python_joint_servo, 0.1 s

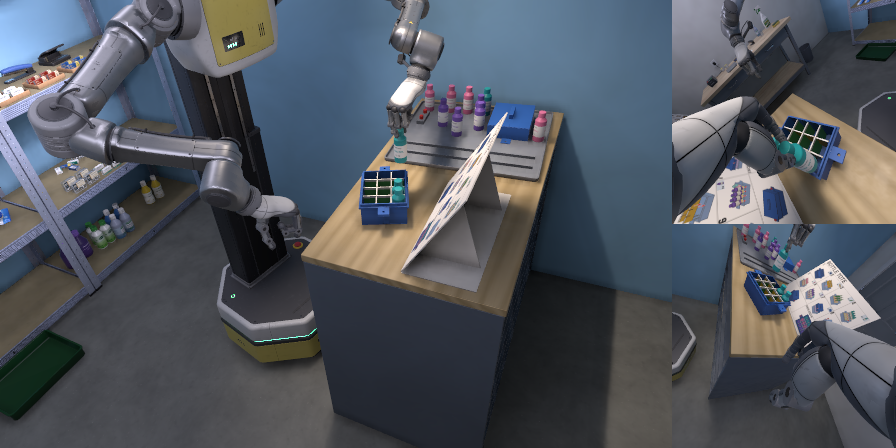R joints 35 71 -55 108 94 -43 -40, 551 -326 981, 0 0 -100, 34 94 0, 31, tips 13 18 134, 16 83 135, 7 47 80, -11 44 71. L joints 50 59 -62 115 92 -53 -36, 542 161 1034, 0 0 -100, 2 100 0, 6, tips 16 -35 134, 16 -68 135, 7 -48 68, -11 -47 60. Torso joints 912. Base. Camera 1272 -845 1700, -56 54 -62, 75 66 -11
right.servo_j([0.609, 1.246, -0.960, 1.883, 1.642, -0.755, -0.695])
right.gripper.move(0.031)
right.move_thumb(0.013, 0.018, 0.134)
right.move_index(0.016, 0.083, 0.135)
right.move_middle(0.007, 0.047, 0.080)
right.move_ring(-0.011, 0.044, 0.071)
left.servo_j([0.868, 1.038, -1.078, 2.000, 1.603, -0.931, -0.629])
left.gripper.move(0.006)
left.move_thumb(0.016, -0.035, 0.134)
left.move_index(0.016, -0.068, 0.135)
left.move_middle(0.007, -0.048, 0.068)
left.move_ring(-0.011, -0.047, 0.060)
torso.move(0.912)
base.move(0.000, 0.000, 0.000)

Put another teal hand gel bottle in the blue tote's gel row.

right.servo_j([0.608, 1.248, -0.959, 1.885, 1.643, -0.754, -0.695])
left.servo_j([0.918, 0.922, -1.098, 1.905, 1.618, -0.975, -0.699])
left.gripper.move(0.000)
left.move_thumb(0.019, -0.060, 0.124)
left.move_index(0.021, -0.043, 0.125)
